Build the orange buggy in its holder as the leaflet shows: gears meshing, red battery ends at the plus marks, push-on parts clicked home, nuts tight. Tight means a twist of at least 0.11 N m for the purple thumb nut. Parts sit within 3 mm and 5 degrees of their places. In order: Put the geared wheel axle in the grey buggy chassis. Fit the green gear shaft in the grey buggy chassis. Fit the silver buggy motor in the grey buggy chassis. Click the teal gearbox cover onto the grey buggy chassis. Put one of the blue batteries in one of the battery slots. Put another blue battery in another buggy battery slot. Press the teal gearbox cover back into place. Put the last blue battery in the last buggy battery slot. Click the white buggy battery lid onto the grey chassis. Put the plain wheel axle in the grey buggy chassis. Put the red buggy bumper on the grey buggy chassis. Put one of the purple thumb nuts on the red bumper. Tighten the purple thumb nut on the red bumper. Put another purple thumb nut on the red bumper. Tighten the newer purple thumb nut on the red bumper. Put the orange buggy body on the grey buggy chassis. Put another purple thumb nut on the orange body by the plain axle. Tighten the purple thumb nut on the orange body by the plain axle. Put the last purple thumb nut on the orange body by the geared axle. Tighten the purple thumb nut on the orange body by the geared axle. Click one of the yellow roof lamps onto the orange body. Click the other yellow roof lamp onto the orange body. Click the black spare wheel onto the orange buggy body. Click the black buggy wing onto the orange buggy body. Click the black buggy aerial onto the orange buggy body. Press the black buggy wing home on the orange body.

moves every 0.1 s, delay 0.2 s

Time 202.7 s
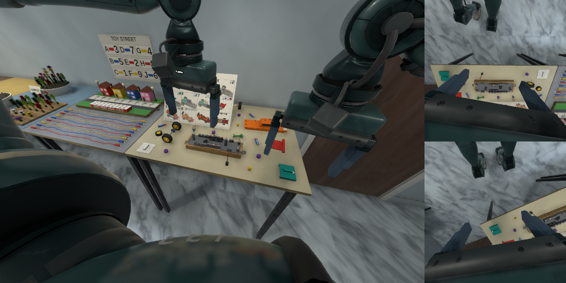C542 R543557296500600500411500546110e605513256 L487549325500600500412500547110e414490307 E527542

hold
L500500501
L500500503501501499500
L499500507503502498500
L498499512506503497500e494500495
L497498516508505496500e492499492
L496497521511507496500e490500491
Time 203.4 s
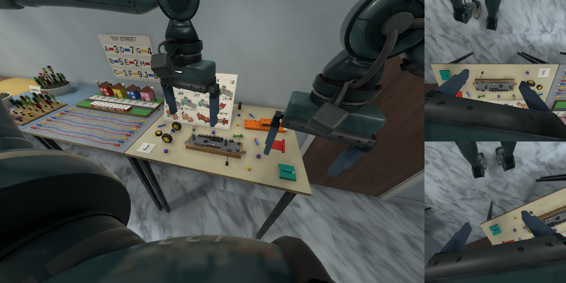C542 R543557296500600500411500546110e605513256 L487549327502600503413500548110e413490306 E527542

L495496526513509495500e487502491
L494493530515510495500e485504490
L493491533518512495500e483505488
L492488535521514496500e481506486
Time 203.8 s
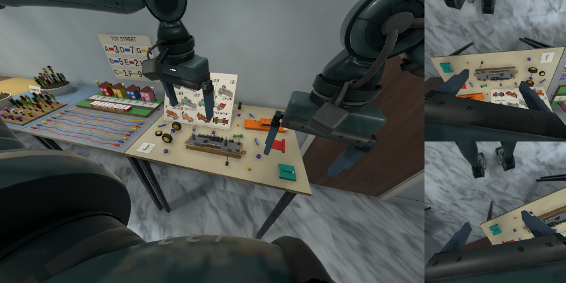C542 R543557296500600500411500546110e605513256 L485547339511597522420496559110e407491302 E527542

L490485536523516497500e480508486
L489482536525518499500e479511486
L489480535528520501500e478513485
L490477533530521503500e478516485
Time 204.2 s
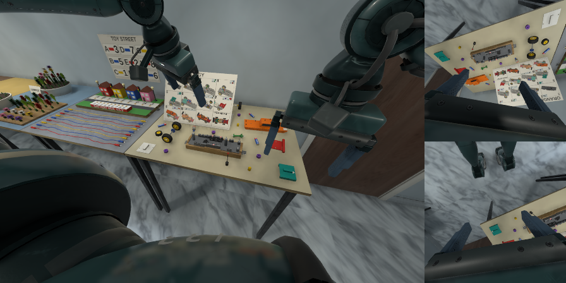C542 R543557296500600500411500546110e605513256 L481541354524584548435477573110e399495296 E527542

L491474530532522505500e479519487
L493472525535524508500e479521487
L497471519538525511500e481523489
L501471513539524513500e482526492
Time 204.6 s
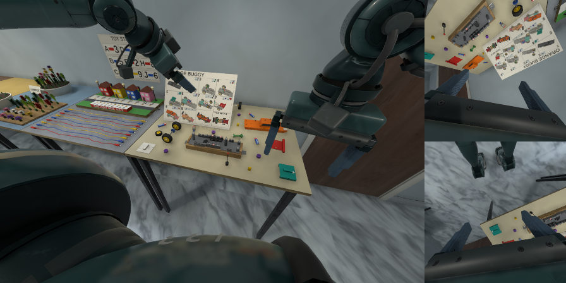C542 R543557296500600500411500546110e605513256 L477530367540558571464439570110e390503290 E527542

L504473506539522513500e485529495
L506476501538519512500e487529497
L509478497536517511500e490528500
L513478492537518511500e492530503
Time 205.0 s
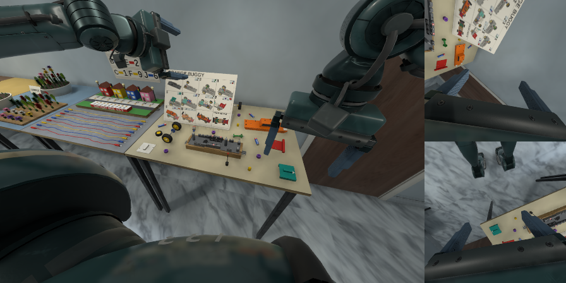C542 R543557296500600500411500546110e605513256 L478519370558522578496405530110e383514288 E527542

L517479486540519512500e495531506
L521482480542519513500e497531509
L526488472543519514500
L530494465543520514500
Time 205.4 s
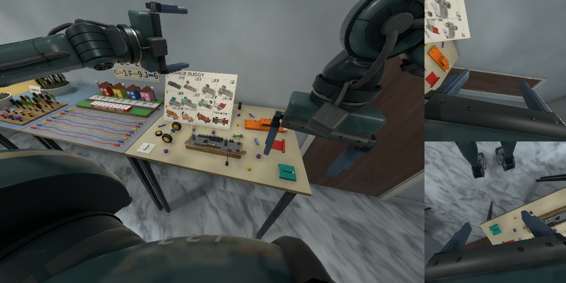C542 R543557296500600500411500546110e605513256 L484511365575495566512403479110e380527290 E527542

L532502459544521515500
L533511454545522516500
L532519451546522516500
L530528449546523516500
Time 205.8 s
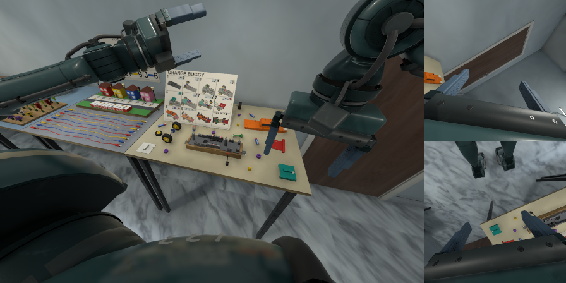C542 R543557296500600500411500546110e605513256 L499510347595481525512448415110e383536296 E527542

Re499500500 L526536449546524516500e513508521
L521544452545525516500e514503521
Re500500500 L517552451549528517500e516497522
L509556460546528517500e516495521
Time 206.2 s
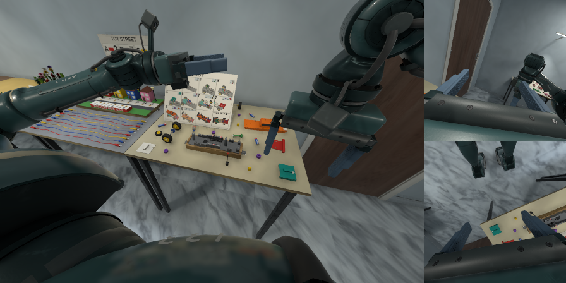C542 R543557296500600500411500546110e605513256 L509524326599500485485512402110e388540305 E527542

Re500499499 L500555472541526517500e515492518
L493556480539526517500e516490516
L487553488537526517500e515487514
L482550497534525518500e515486513
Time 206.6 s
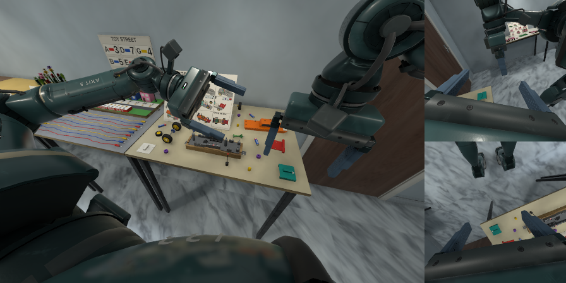C542 R543557296500600500411500546110e605512256 L511545313585536462447554434110e394537313 E527542

L478545505531523519500e513485511
L475539511528522519500e511484509
L473531516525520518500e511484507
L472525519523518518500e510483505
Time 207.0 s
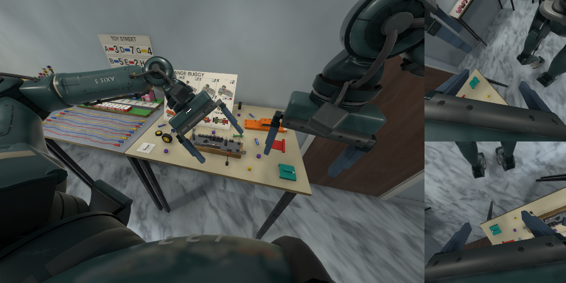C542 R543557296500600499411500546110e605512256 L503566313556574463418556488110e400531317 E527542

L473519521520516518500e510484505
L474514521518514517500e507485503
L476509520515513515500e506487502
L478505518513511513500e506489501
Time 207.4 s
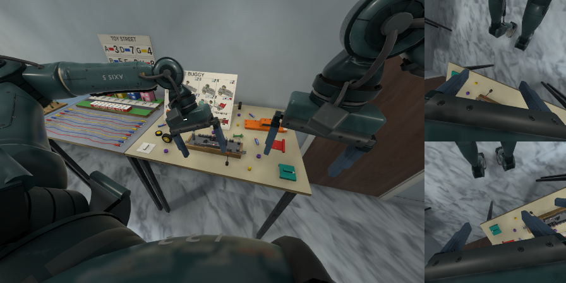C542 R543557296500600500411500546110e605512256 L491576322525595480408530526110e403524319 E527542

L482503516510508511500e504490500
L485502513508506509500e504492500
L489500510506504507500e503493500
L493499506504502505500
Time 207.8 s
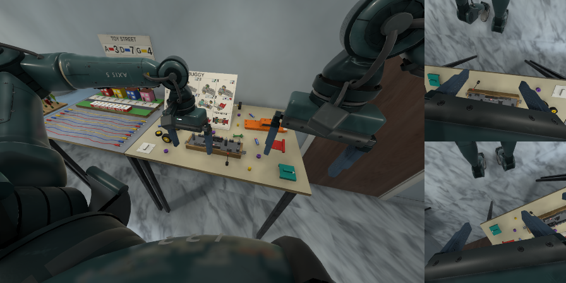C542 R543557296500600499411500546110e605512256 L482578329506600495410507543110e405520319 E527542

L497500503
hold
hold
L500500500
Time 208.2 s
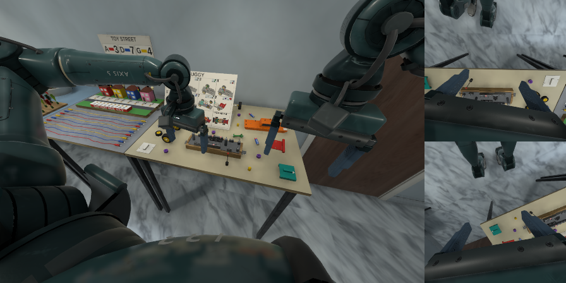C542 R543557296500600500411500546110e605512256 L480578332500600500411500546110e406519319 E527542

hold
R500502500 L500502500500501500500
R500508500e500510501 L500508500e500508500
R500517500e500519501 L500517500500500500500e500517500
R500524500e500524501 L500524500e500523500
R500527500e501524500 L500526500e500524501
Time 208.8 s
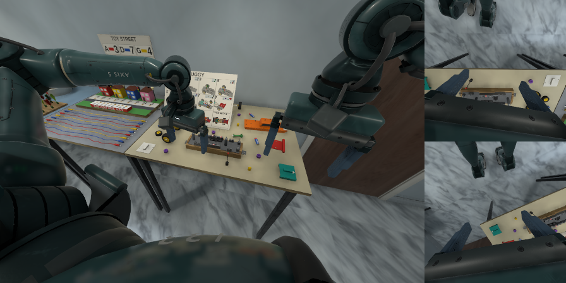C542 R543557296500600499411500546110e605513256 L480579332500600500411500546110e406519319 E527542

R500524500e501522500 L500524500e500522500
R500521500e500521500 L500521500e500521500
R500519500e500520500 L500519500e500520500
R500515500e499518500 L500515500e500518499
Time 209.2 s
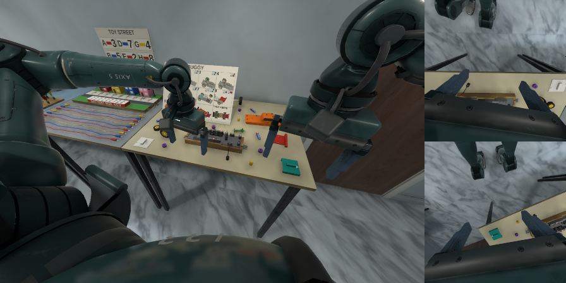C542 R543559296500600500411500546110e606515257 L480580332500600500411500546110e406521319 E527542

R500507500e499511499 L500508500e500512499
hold
L500499500
R500501500
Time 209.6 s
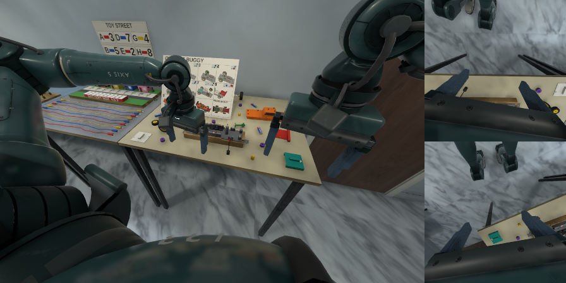C542 R543556296500600500411500546110e605512256 L480578332500600500411500546110e406519319 E527542

hold
hold
B504503502
B513508506
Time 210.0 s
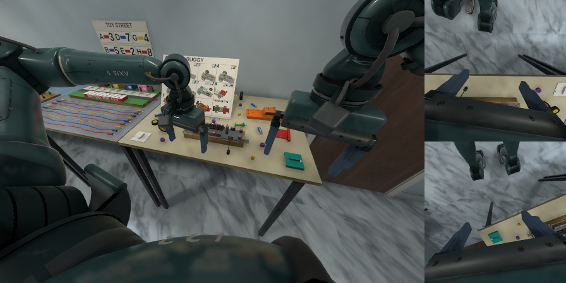C542 R543557296500600500411500546110e605513256 L479578332500600500411500546110e406519319 E527542

B523515511
B532521515
B539526519
B546531522
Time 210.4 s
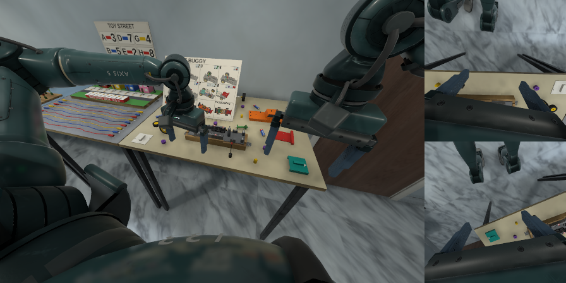C542 R543557296500600500411500546110e605513260 L479578332500600500411500546110e405519321 E527542

B550534524
B553536525
B554536526
B554536526
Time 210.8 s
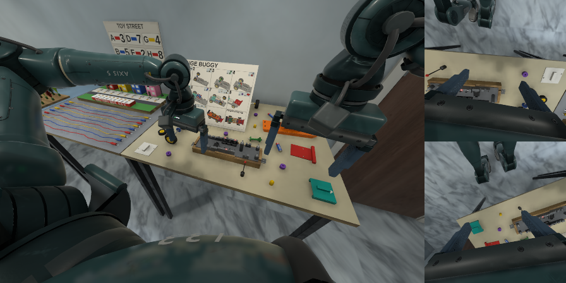C542 R543557296500600499411500546110e605513261 L479578332500600500411500546110e404519322 E527542

B551534525
B546531523
B540527519
B533522516
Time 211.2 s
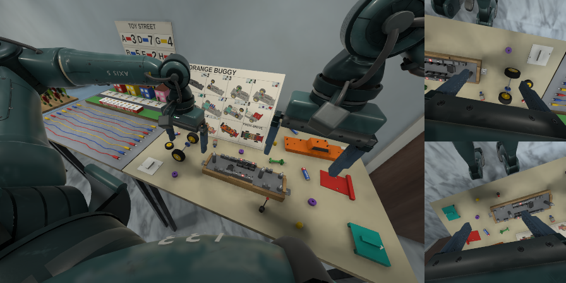C542 R543557296500600499411500546110e605513256 L479578332500600500411500546110e406519319 E527542

B524516512
B515510507
hold
hold
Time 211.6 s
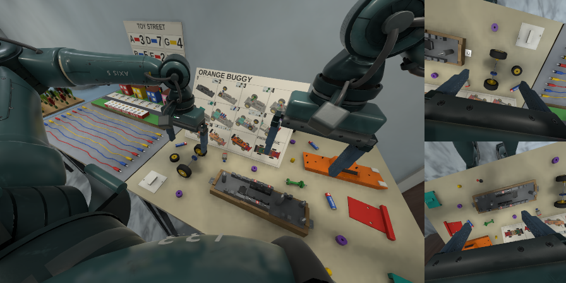C542 R543557296500600499411500546110e605513256 L480578332500600500411500546110e406519319 E527542

hold
hold
hold
hold
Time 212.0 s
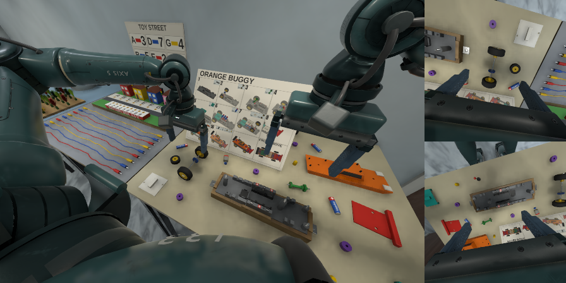C542 R543557296500600500411500546110e605513256 L479578332500600500411500546110e406519319 E527542

hold
E490497
E465491
E434483
E411477
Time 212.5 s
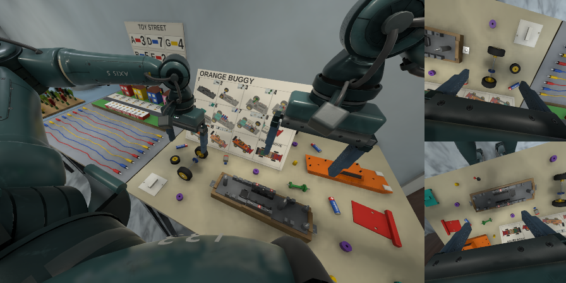C541 R540557298500600500409500543110e604513261 L475578331500600500409500542110e402519315 E525541

E407476
E426481
hold
hold
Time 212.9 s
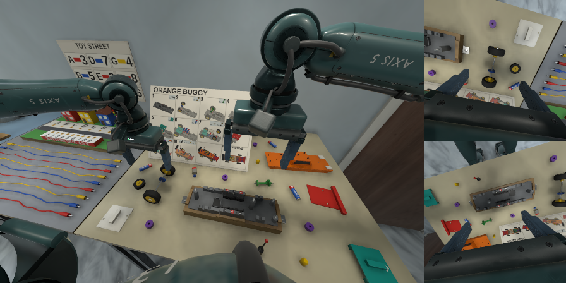C536 R513559307500600500400500507110e586515295 L440580314500600500400500507110e377521274 E504536

hold
hold
hold
hold
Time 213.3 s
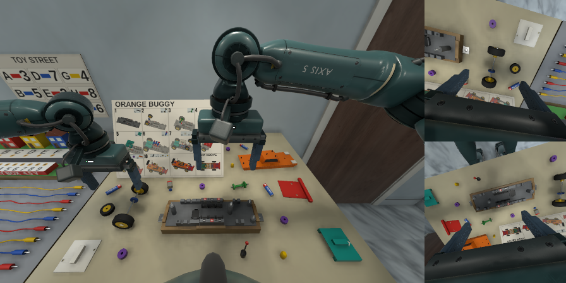C535 R507559308500600500400500501110e581515301 L434581310500600500400500500110e374522265 E500535

hold
R509503497 L502514500500500500460
R520507494 L504529501500500500460
R534511490 L506536501500500500460
R545514487 L505533500500500500460
R551516485 L503520500500500500460
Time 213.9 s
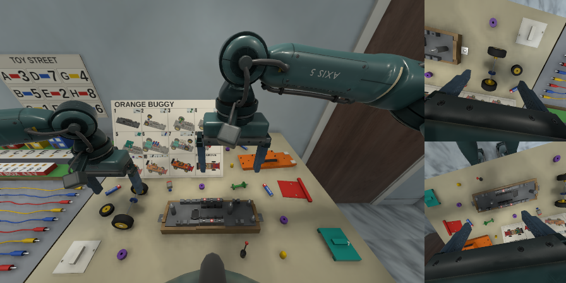C535 R515562305500600500400500501110e589518298 L436591310500600500400500500089e375524268 E500535

R552517485e549515469 L501506500500500500460
R551517485e548515464 L500500500500500500460
R549516485 L500500500500500500460
R539512488 L500500500500500500467
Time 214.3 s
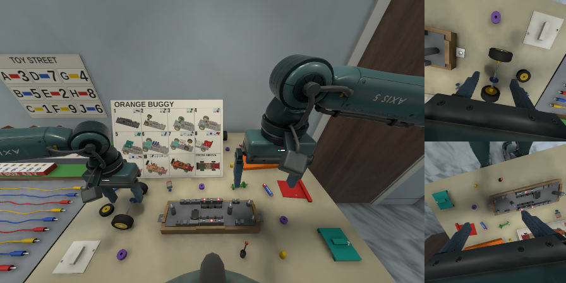C535 R534568299500600500400500501110e610525285 L436596310500600500400500500058e375526269 E500535

R526508492
R512504496
R504501499
hold
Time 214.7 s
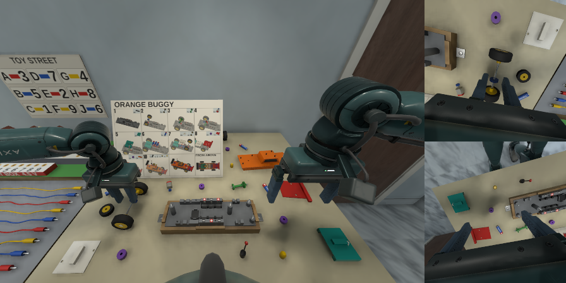C535 R549573295500600500400500500110e620530275 L436596310500600500400500500022e375526269 E500535

R500500500
L500501500
L500506500
L500511499
L499515500e500503502
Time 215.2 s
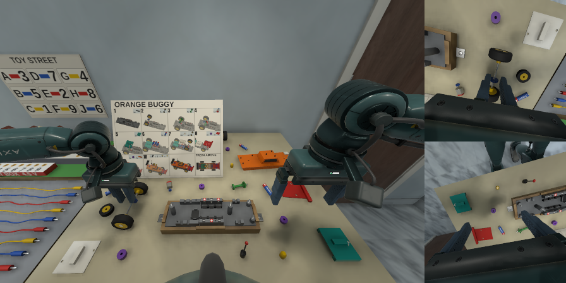C535 R549573294500600499400500500110e620530275 L437597310500600500400500500020e375526270 E500535

L499517500e501502503
L500515500501500500500
L500510500
L500505500
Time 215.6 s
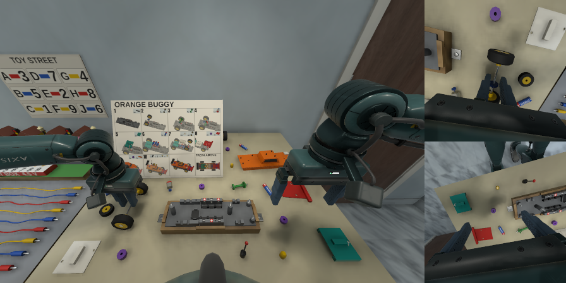C535 R549573294500600499400500501110e620530275 L436603310500600500400500500020e376528271 E500535

hold
hold
L500500500500500500480
hold
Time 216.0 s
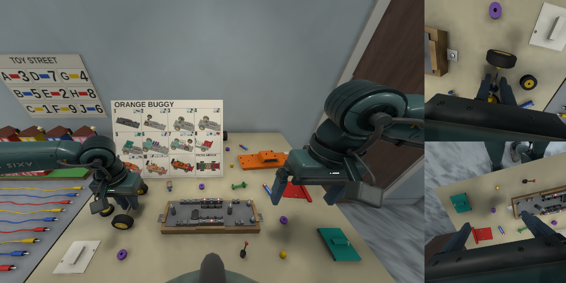C535 R549573294500600499400500501110e620530275 L436605310500600500400500500020e376528271 E500535

hold
hold
R500500500501500500500
hold
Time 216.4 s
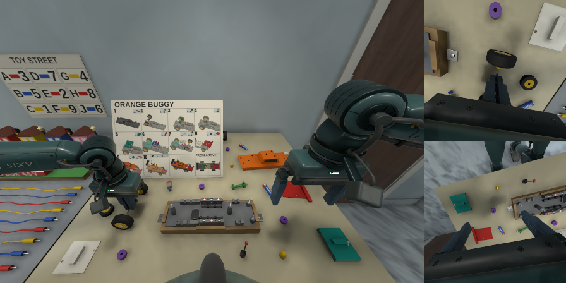C535 R549573294500600499400500501110e620530275 L436605310500600500400500500004e376528271 E500535

hold
hold
L500490500
L500479500
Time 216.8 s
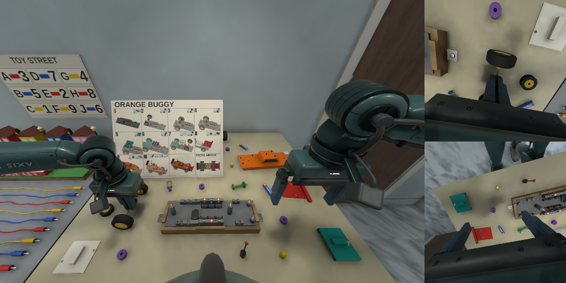C535 R549573294500600500400500501110e620530274 L436605310500600500400500500004e376528271 E500535

L501465499
L502455498
L503449495e500483491
L505454491e502482493
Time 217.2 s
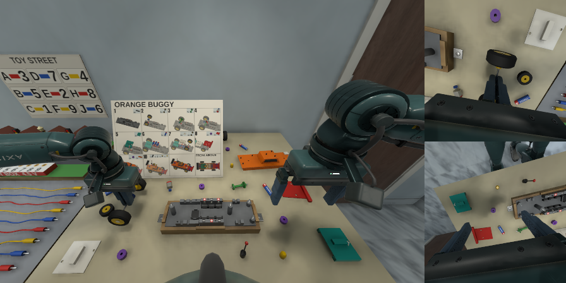C535 R549573294500600500400500501110e620530274 L437591310500600501400500500004e375525268 E500535

L510486484
L513521480499500500500
L510541484
L505543492
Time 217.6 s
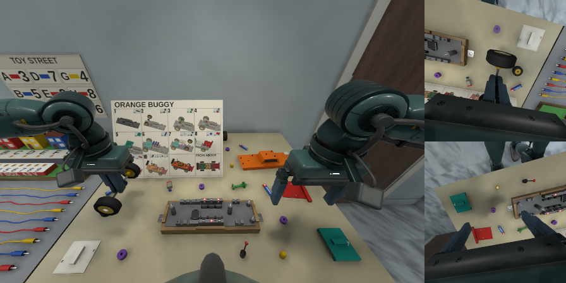C535 R549573295500600500400500501110e620530275 L440582305500600501400500500004e375522267 E500535

L502535497e503509508
L500524499
L500512500
hold
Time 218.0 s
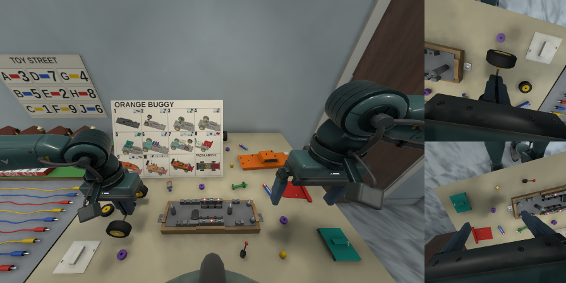C535 R549573294500600500400500501110e620530274 L442598302500600500400500500004e376525270 E500535

L500500500
hold
L500500500
L500501500
L500503500
L500504500
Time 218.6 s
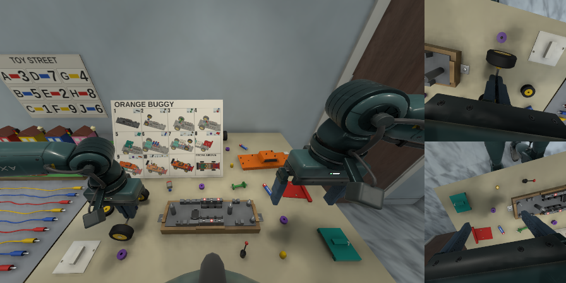C535 R549573295500600500400500501110e620530274 L442600302500600500400500500004e376526270 E500535

L500505501
L500506501
L500506500
L500505500
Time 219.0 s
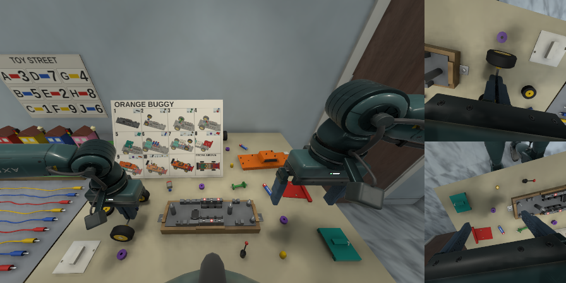C535 R549573294500600500400500501110e620530274 L442603302500600500400500500004e376527271 E500535

L500504500
L500504500
L500504500
L500500500
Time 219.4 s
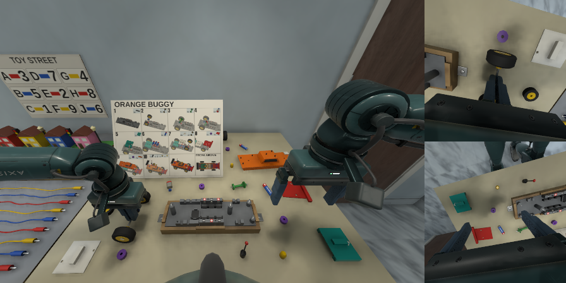C535 R549573294500600500400500500110e620530274 L442604302500600500400500500004e376528272 E500535

hold
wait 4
L500500499500500500510
L500500499500500501508
hold
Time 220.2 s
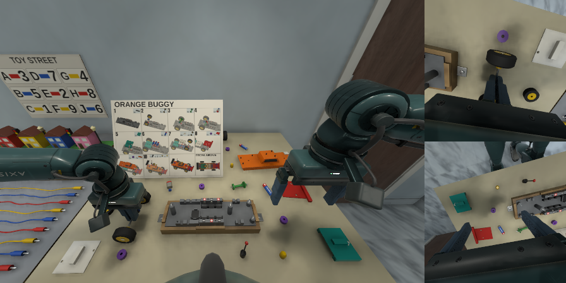C535 R549573294500600500400500501110e620530274 L442605302500600500400500500009e376528272 E500535

hold
hold
hold
L501491500
L501482500500500499508
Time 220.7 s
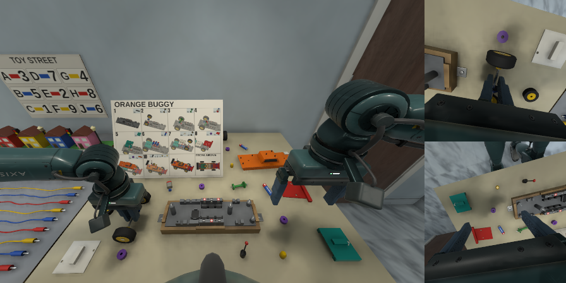C535 R549573294500600500400500501110e620530274 L442604302499600500400499500012e377527272 E500535

L500476500
L500478500500499499500
L500486500
hold
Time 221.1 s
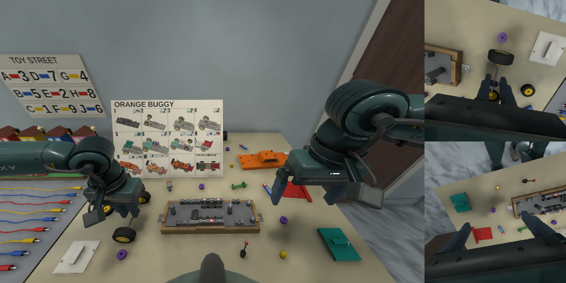C535 R549573295500600500400500501110e620530274 L442597302500600500400500500020e376525269 E500535

hold
L500500500
L500501500
L500506500
L499513501499501501500
